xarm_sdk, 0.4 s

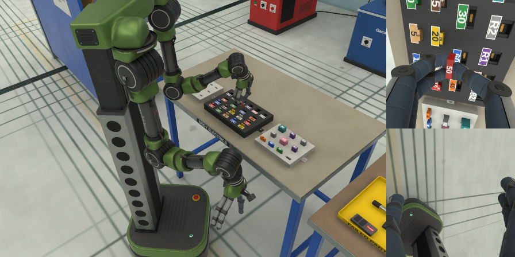R 379 -445 77, -14 -44 -89, -57 -70 43, 126, tips 0 -75 146, 12 74 147, -12 74 147. L 416 204 97, -11 -12 -99, 71 68 -16, 1, tips 0 9 143, 12 -10 146, -12 -10 146. Base. Camera 394 -1098 1080, -13 74 -66, 99 11 -7
right.set_servo_cartesian([378.9, -445.5, 76.6, 153.9, -8.4, -34.9])
right.set_gripper_position(850)
right.move_thumb(0.0, -74.9, 145.6)
right.move_index(11.5, 73.7, 146.7)
right.move_middle(-11.5, 73.7, 146.7)
left.set_servo_cartesian([415.9, 204.0, 96.9, -170.8, 0.4, 133.7])
left.set_gripper_position(10)
left.move_thumb(0.0, 8.9, 143.4)
left.move_index(11.5, -9.7, 146.3)
left.move_middle(-11.5, -9.7, 146.2)
base.move(0.0, 0.0, 0.0)

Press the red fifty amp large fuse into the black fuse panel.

right.set_servo_cartesian([378.8, -445.3, 76.7, 153.9, -8.4, -34.9])
right.move_index(11.5, 73.6, 146.8)
right.move_middle(-11.5, 73.6, 146.8)
left.set_servo_cartesian([345.6, 303.0, 93.5, -171.0, 0.0, 133.7])
left.set_gripper_position(0)
left.move_thumb(0.0, -26.2, 117.4)
left.move_index(11.5, 23.2, 125.3)
left.move_middle(-11.5, 23.2, 125.3)
